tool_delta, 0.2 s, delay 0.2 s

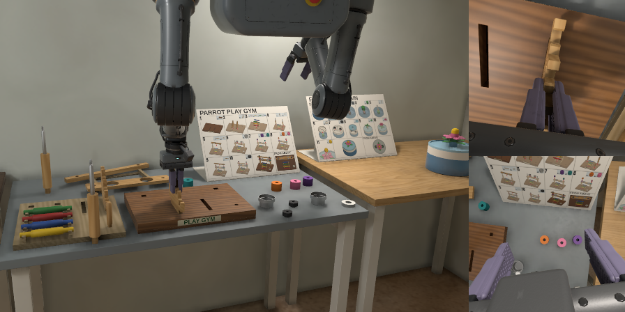R 222 180 1705, -31 87 39, 79 0 62, 94. L -169 516 1405, 0 100 0, -93 0 -36, 12. Base. Camera 615, 1 28 96, 100 -3 0

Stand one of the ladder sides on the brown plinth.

R500500500 L499499516500500500488 B500500500
